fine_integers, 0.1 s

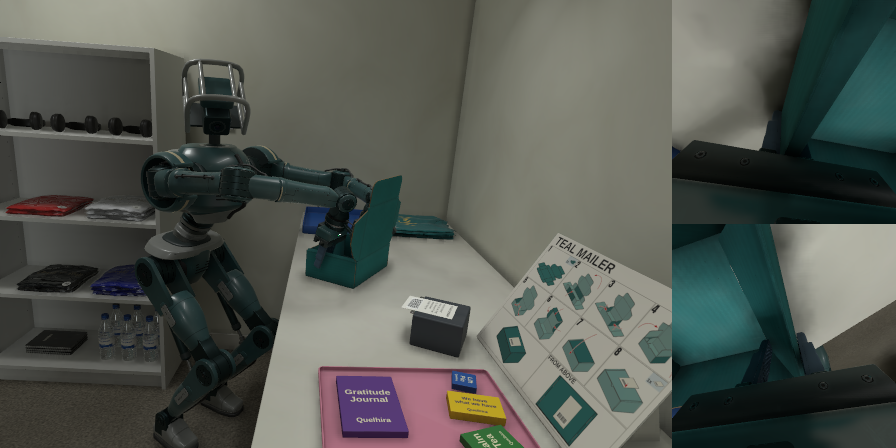R 485 -30 52, -28 0 -96, -3 -100 1, 36. L 490 197 21, -29 1 -96, -2 -100 0, 9. Base. Camera 1107 -1132 502, -45 86 -25, 87 48 7
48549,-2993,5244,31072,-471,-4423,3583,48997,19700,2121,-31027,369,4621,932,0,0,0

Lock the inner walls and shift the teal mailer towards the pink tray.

48414,-3361,4522,30991,-452,-5385,2583,48476,19708,462,-30887,339,5855,619,-1,15,7
